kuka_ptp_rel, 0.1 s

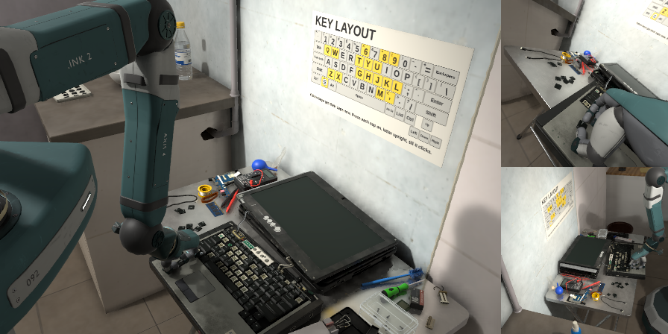R joints -67 78 120 -57 18, 193 370 24, -15 13 -98, 61 79 1, 6, tips 18 31 106, 18 60 108, 6 43 74. Torso joints 753. Base. Camera 387 -313 695, -4 86 -51, 100 5 0

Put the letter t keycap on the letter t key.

GRIP(3.9)
